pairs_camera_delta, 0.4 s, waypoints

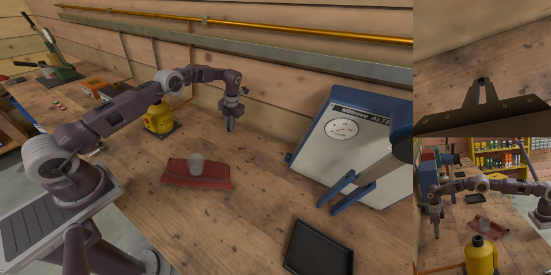R 115 -52 772, 6 67 74, 75 46 -47, 15. Camera 531, 0 -73 -69

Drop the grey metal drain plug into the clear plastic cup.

position x=-20 y=-34 z=-69 rotation rx=-0.1 ry=-0.1 rz=+0.0 grip=-5
